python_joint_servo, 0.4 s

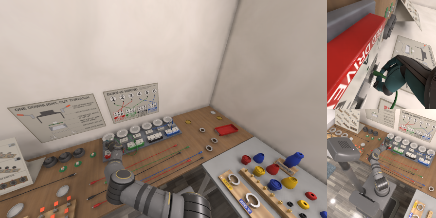R joints -53 84 -52 65 -5 -25 -7, 703 266 61, 84 -25 -49, 34 94 10, 1, tips 15 28 90, 16 46 91, 6 38 52. Torso joints 566. Base. Camera 20 123 756, 75 -34 -57, -42 -91 0
arm.servo_j([-0.928, 1.459, -0.915, 1.131, -0.087, -0.444, -0.120])
arm.gripper.move(0.001)
arm.move_thumb(0.015, 0.028, 0.090)
arm.move_index(0.016, 0.046, 0.091)
arm.move_middle(0.006, 0.038, 0.052)
torso.move(0.566)
base.move(0.000, 0.000, 0.000)

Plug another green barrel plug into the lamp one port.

arm.servo_j([-0.878, 1.411, -0.838, 1.116, -0.240, -0.422, -0.054])
arm.gripper.move(0.000)
arm.move_thumb(0.019, 0.048, 0.079)
arm.move_index(0.020, 0.030, 0.077)
